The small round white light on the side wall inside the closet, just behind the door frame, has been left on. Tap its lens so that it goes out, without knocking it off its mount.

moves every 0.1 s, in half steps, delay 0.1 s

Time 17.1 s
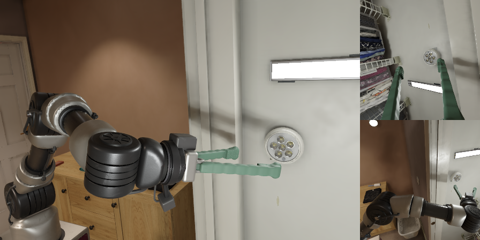C512 R533545366588520543456500590095e419523398

hold
hold
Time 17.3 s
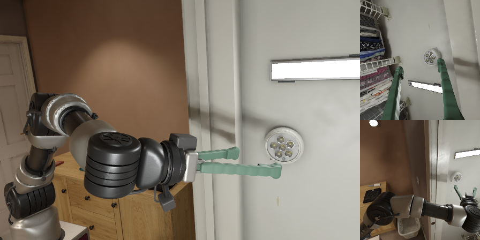C512 R533545366588520543456500590095e419523397

hold
hold
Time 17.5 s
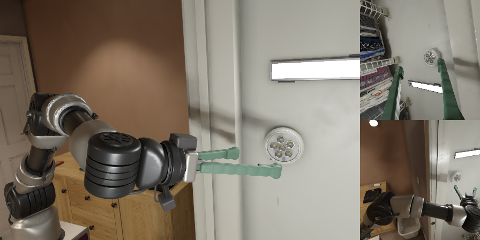C512 R533545366588520543456500590095e419523397

hold
hold
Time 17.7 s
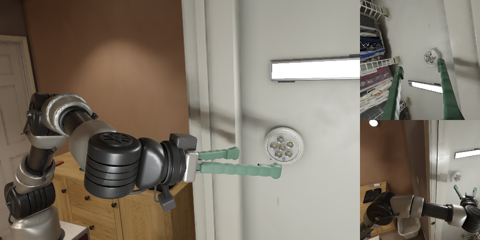C512 R533545366588520543456500590095e419523397

hold
hold
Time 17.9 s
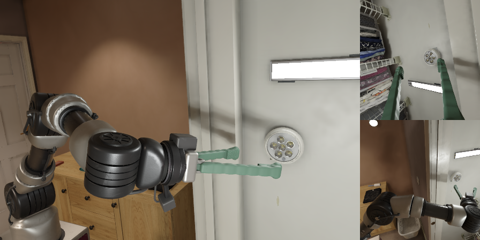C512 R533545366588520543456500590095e419523397

done
